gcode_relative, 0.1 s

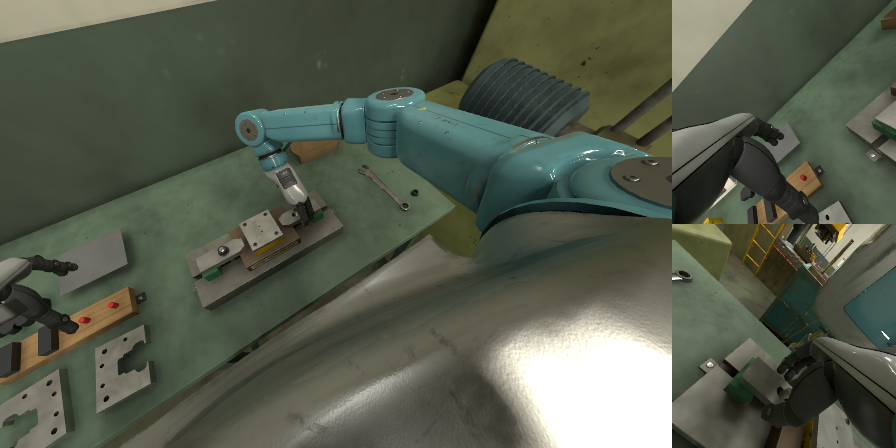R 430 -144 944, 1 1 -100, -100 0 -1, 49, tips 15 15 125, 24 79 125, 6 79 126. L 424 294 1051, 0 0 -100, -100 0 0, 96, tips 15 12 123, 21 -106 124, 4 -106 125. Base. Head -34 59. Camera 96 -37 1442, 42 -28 -86, -55 -83 0

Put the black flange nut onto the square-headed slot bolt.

T1 G91 G1 X-0.1 Y0.2 Z9.4 A0.0 B0.0 C0.0 S48.5
